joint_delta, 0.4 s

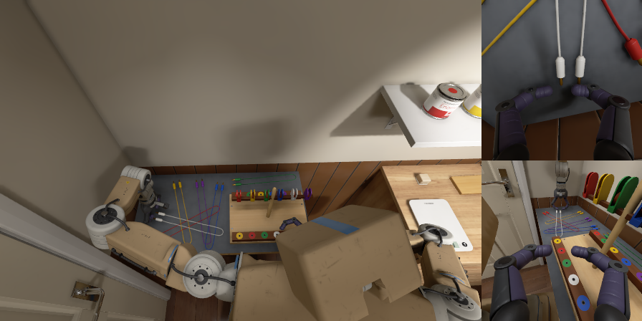R joints 58 29 -95 136 -6 -33 149, 225 91 158, 13 95 -29, 99 -14 0, 27, tips 0 -22 130, 0 22 131. L joints 113 81 -131 85 -71 0 88, 287 615 6, 0 8 -100, -100 9 0, 27, tips 0 22 130, 0 -21 131. Torso joints 505. Base. Camera -75 182 1012, 57 9 -82, 15 -99 0

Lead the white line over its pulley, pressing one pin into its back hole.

R500500500499500501500499t500499500i500500500 L447514572611479453595499t500500500i500500500 B500500500
